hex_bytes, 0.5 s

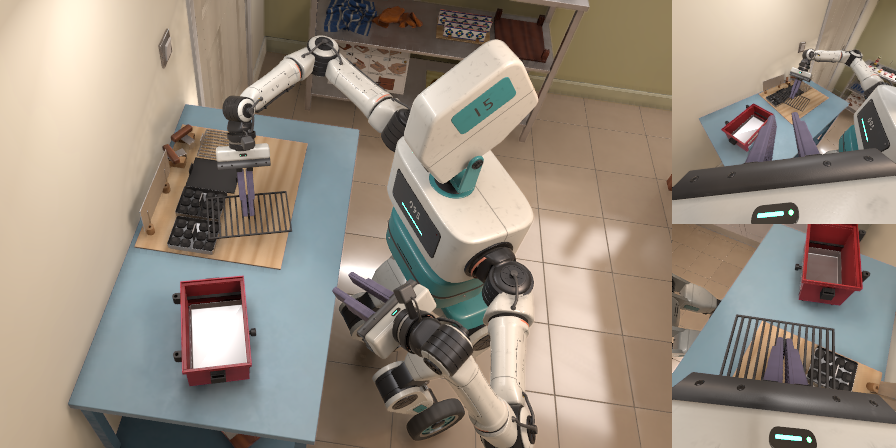R -117 1290 993, 11 84 -53, -99 2 -16, 4. L 103 990 599, -52 49 70, 69 -23 68, 30. Base. Camera 1434, 7 80 60, 100 -8 0

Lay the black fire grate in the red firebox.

B6E9279355847F4C06FFB800800800800800800C4A800800800
